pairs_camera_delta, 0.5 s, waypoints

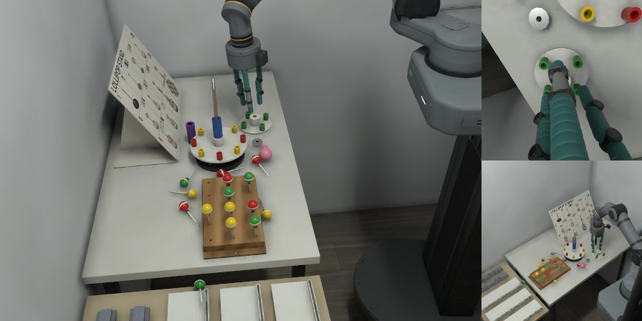R 31 -176 1492, 13 78 62, -90 36 -26, 43. Base. Camera 906, -4 -77 -63

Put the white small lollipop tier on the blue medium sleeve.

position x=+4 y=-8 z=+25 rotation rx=+0.4 ry=-0.4 rz=-1.4 | base forward=+0 left=+0 turn_left=+0.0
